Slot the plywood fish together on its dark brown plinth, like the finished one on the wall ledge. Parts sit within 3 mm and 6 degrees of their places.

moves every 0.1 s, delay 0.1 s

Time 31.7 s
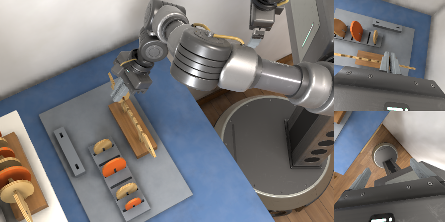C564 R553724420499597523509477597110e563642469 L465778396450582472451500587005e517686370

L500509500
L500514500
L500516500
L501519500
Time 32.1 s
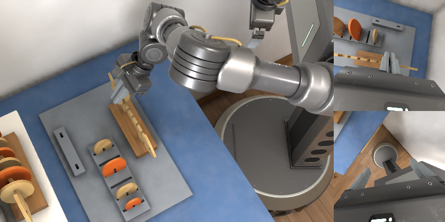C564 R553724420499597523509477597110e563642469 L465783396450582472451500587005e516689370

L500519500
L500518500
L500515500
L500509500
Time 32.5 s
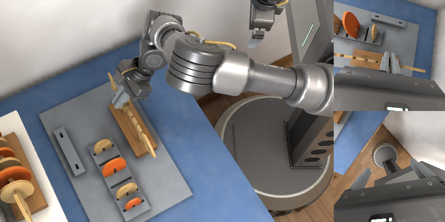C564 R553724420499597523509477597110e563642469 L465789396450582472451500587005e514694371

hold
hold
hold
hold
L500502500500500500510
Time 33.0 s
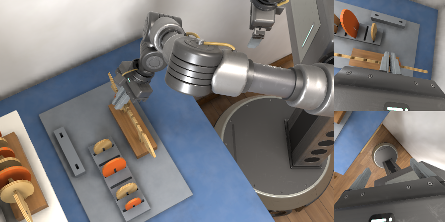C564 R553724420499597523509477597110e563642469 L465790396450582472451500587005e514695371

L500502500500500500508
hold
hold
hold
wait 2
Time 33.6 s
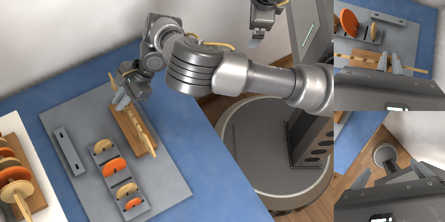C564 R553725420499597523509477597110e563642469 L465791396450582472451500587013e514695371

hold
L501495500
L501489501
L502481501
